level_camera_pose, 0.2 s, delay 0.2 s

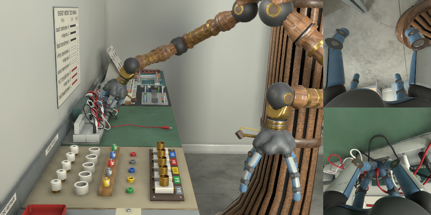R -287 514 1916, -51 84 17, -80 -40 -44, 7, tips 0 -11 175, 11 1 175, 3 16 177, -16 -2 177. L 363 526 1112, 0 100 0, -47 0 88, 195, tips 0 110 179, 110 0 179, 0 -110 179, -110 0 179. Base. Camera 576, 1 25 97, 100 -3 0
R428628729449584517420460456007t500500500i500500500m500500500r500500500 L591631528500600500453500588195t500500500i500500500m500500500r500500500 B500500500

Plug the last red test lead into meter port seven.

R428630729449584517419460456000t500505496i489499492m497484490r516502490
